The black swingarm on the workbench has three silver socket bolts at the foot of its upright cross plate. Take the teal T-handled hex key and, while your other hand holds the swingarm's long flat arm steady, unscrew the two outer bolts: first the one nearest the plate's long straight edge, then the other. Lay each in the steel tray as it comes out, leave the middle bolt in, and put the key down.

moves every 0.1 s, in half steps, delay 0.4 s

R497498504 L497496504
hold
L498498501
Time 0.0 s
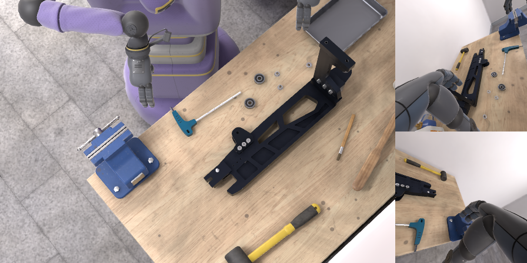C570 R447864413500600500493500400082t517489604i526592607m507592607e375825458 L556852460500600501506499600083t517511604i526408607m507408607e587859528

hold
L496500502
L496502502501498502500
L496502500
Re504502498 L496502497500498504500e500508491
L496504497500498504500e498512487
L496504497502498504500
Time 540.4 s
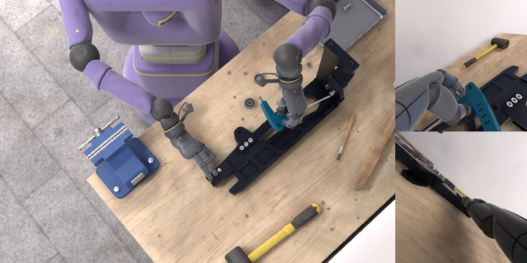C570 R477921374523591466549459423026t551588563i526630584m507630584e394881449 L540883393473596494445490583011t517475605i526449606m507449606e573874473

Ri492486513m492487513 L500490504
Ri492486513m492487513 L498496501504498498500
Ri492486513m492487513 L496504497505496496500
Ri492486513m492487513 L496516491508494489500
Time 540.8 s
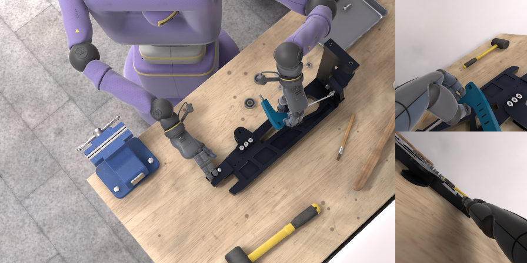C570 R477921374523591466549459423026t551588563i526630584m507630584e394881449 L540881394473596494445490583011t517475605i526449606m507449606e573874474

Ri492486513m492487513 L498524486513492485500
Ri492486513m492487513 L499532483515492484500
Ri492486513m492487513 L500534487512492483500
Ri492486513m492487513 L497532495509498482500
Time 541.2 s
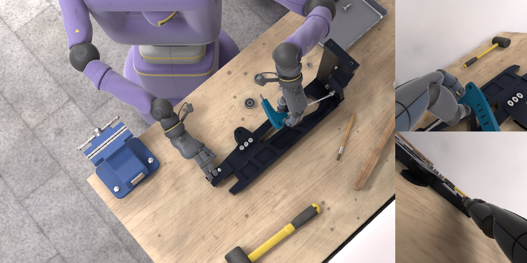C570 R477921374523591466549459423026t551588563i526630584m507630584e394881449 L540883393477597497443489581011t517475605i526449606m507449606e572874471

Ri492486513m492487513 L493526503507502486500
Ri492486513m492487513 L494514507503502492500
Ri492486513m492487513 L498504505
Ri492486513m492487513
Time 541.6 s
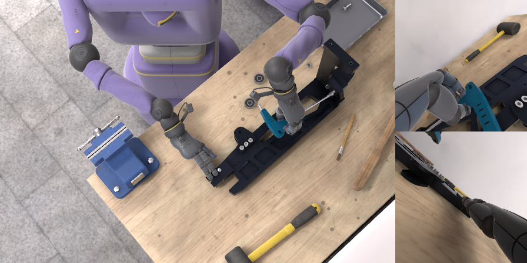C570 R477921374523591466549459423026t551588563i526630584m507630584e394881449 L540890390489599505438489578011t517475605i526449606m507449606e567875466

Ri492486513m492487513
Ri492486513m492487513 L499498503499500498500
Ri492486513m492487513 L497504504489500490500
Ri492486513m492487513 L496508506475500481500
Ri492486513m492487513 L496502506458496473500e522508527
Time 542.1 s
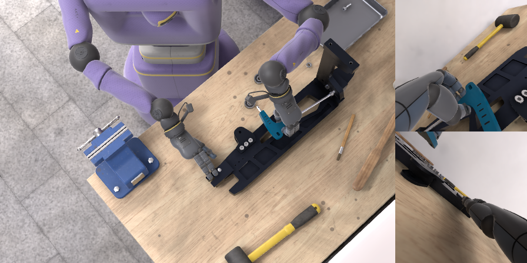C570 R477921374523591466549459423026t551588563i526630584m507630584e394881449 L539892390492600506439491579011t517475605i526449606m507449606e567876466

Ri492486513m492486513 L498494505444490467500
Ri492486513m492486513 L499490503433486461500
Ri492486513m492486513 L501490502430484460500
Ri492486513m492487512 L500492500435484462500
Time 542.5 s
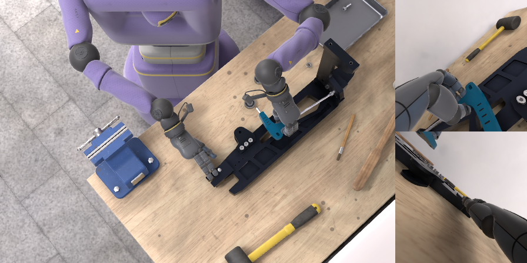C570 R477921374523591466549459423026t551588563i526630584m507630584e394881449 L539894391502600493439506579011t517475605i526449606m507449606e570877470

Ri492486513m492487512 L500492500442486466500
Ri492486513m492487512 L498494501456490472500
Ri492486513m492487512 L496498502471492481500
Ri492486513m492487512 L496502500491494491500
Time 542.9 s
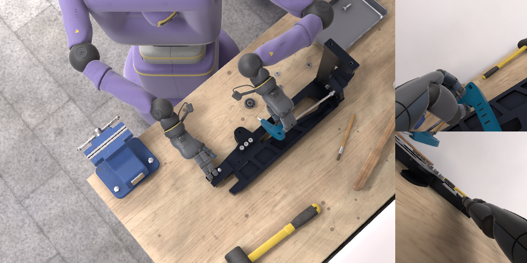C570 R477921374523591466549459423026t551588563i526629585m507629585e394881449 L540892390530582451440556557011t517475605i526449606m507449606e571882473

Ri492486513m492487512 L495506498508498498500e493496490
Ri492486513m492487513 L493504494512500501500
Ri492486513m492487513 L490500494
Ri492486513m492487512 L489494496501502502500
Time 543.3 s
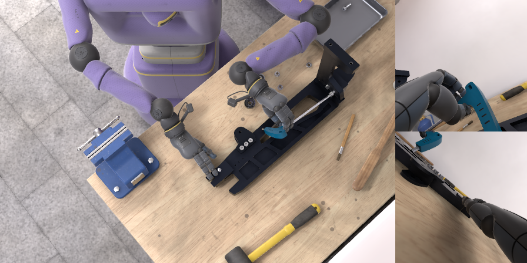C570 R477921374523591466549459423026t551588563i526629585m507629585e394881449 L540891389547558434448579533011t517475605i526449606m507449606e569887471

Ri492486513m492487512 L490492498503502505500
Ri492486513m492487512 L489494501518508514500
Ri492487513m492487512 L487496502536514525500
Ri492487513m492487512 L486496504551518533500
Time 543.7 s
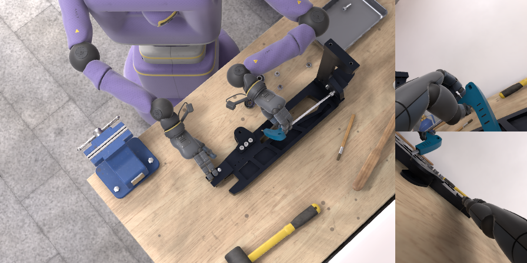C570 R477921374523591466549459423026t551588563i526630585m507630585e394881449 L539892388547562437448577537011t517475605i526449606m507449606e568886470

Ri492487513m492488512 L486496507561522540500
Ri492487513m492487512 L485494511566526542500e503466496
Ri492487513m492487513 L488492512570526544500e498466490
Ri492486513m492487513 L493488512559524541500
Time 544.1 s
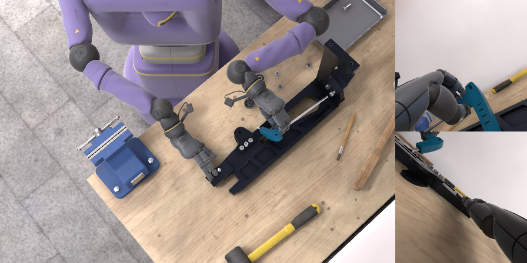C570 R477921374523591466549459423026t551588563i526630585m507630585e394881449 L536892388530582451441556558011t517475605i526449606m507449606e570883470

Ri492487513m492487512 L499488512542516533500
Ri492486513m492487512 L508482507521508525500
Ri492486513m492487512 L521470501501498521500
Ri492487513m492487512 L527464501490492520500
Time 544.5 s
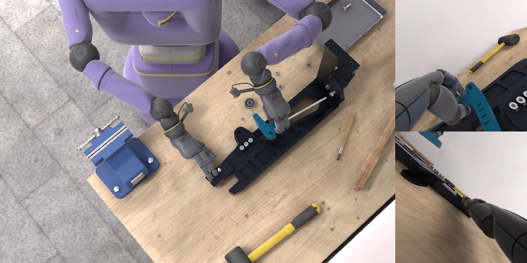C570 R477921374523591466549459423026t551588563i526630585m507630585e394881449 L533891392496600493445504584011t517475605i526449606m507449606e569876469

Ri492487513m492488512 L527466501489492519500
Ri492487513m492488512 L521474501491494513500
Ri492487513m492488512 L510486502
Ri492487513m492487512 L502496504
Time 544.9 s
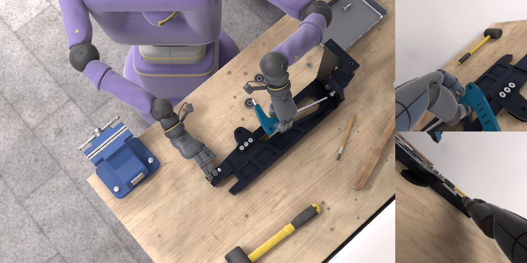C570 R477921374523591466549459423026t551588563i526629585m507629585e394881449 L536887392481598500448489584011t517475605i526449606m507449606e571875471

Ri492487513m492487512 L500498504
Ri492486513m492487512 L502494504
Ri492487513m492487512 L500490504
Ri492487513m492487512 L501490506
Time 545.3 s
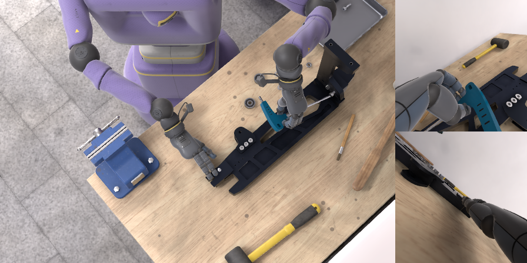C570 R477921374523591466549459423026t551588563i526630584m507630584e394881449 L540883393473596494445489583011t517475605i526449606m507449606e573874473

Ri492487513m492488512 L501488506
Ri492487513m492488512 L499492503502498499500
Ri492487513m492487512 L499500498503498496500
Ri492486513m492487512 L497510493507496492500
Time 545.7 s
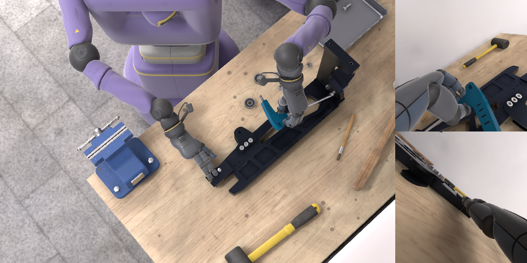C570 R477921374523591466549459423026t551588563i526630585m507630585e394881449 L540882393473596495446489583011t517475605i526449606m507449606e573874474

Ri492486513m492487512 L497522488511492486500
Ri492487513m492487512 L498530486512490483500
Ri492487513m492487512 L499532485513490485500
Ri492487513m492487512 L500532491510494484500
